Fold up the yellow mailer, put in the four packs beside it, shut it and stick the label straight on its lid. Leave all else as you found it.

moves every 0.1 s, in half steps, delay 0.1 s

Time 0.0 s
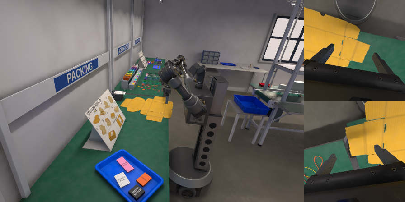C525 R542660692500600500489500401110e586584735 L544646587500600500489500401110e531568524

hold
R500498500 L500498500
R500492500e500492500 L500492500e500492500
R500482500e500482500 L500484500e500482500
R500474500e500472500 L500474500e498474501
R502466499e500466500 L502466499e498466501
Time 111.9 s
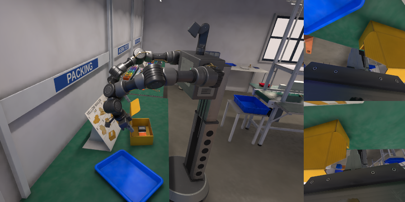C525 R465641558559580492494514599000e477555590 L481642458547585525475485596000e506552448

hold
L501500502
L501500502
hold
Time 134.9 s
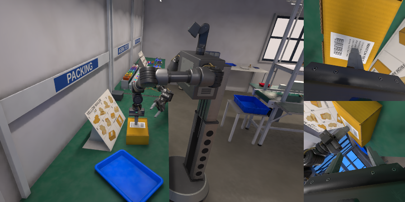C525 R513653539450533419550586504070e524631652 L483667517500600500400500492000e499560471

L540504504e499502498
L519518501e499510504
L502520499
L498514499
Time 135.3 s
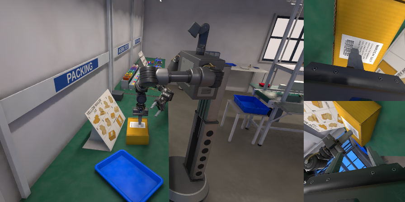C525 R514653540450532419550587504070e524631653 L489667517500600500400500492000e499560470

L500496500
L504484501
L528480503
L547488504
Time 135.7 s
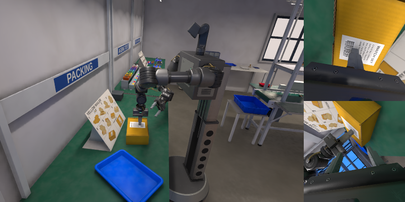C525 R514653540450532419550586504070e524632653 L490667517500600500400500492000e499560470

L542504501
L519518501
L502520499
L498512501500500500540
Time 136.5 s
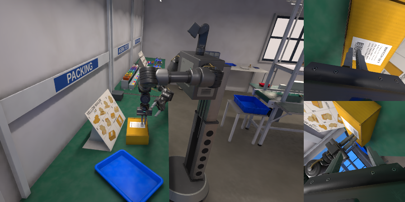C525 R513653539450532419550586504070e524631653 L496664517500600500400500492018e499558469

L489408449500500500538
L485422436
L486440440
L490454453
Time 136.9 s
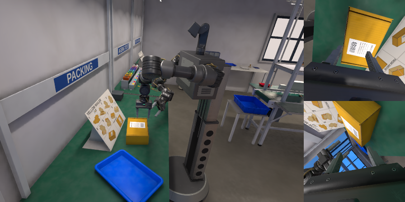C525 R514653540450532419550586504070e524631653 L494646509499600500400499492070e503543459

L493474475
L497490490
hold
hold
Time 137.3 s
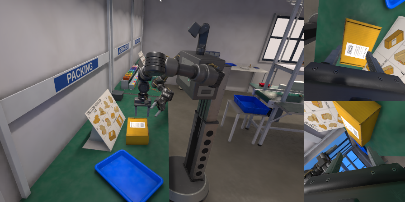C525 R514653540450532419550587504070e524631653 L492640502500600500400500492070e506538452

hold
hold
hold
L501500502
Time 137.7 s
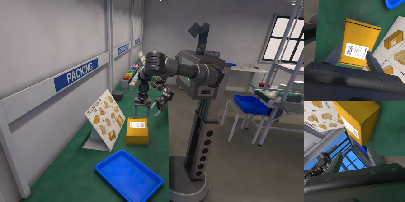C525 R514653539450532419550586504070e524631653 L492640502500600500400500492070e506538452

hold
hold
hold
hold
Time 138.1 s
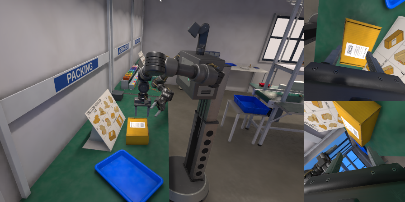C525 R514653540450532419550586504070e524631653 L492640502500600500400500492070e506538453

hold
hold
hold
hold
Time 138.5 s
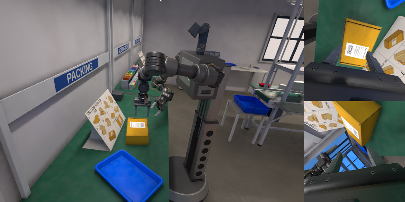C525 R514653540450532419550586504070e524631653 L492640502500600500400500492070e506538453

done
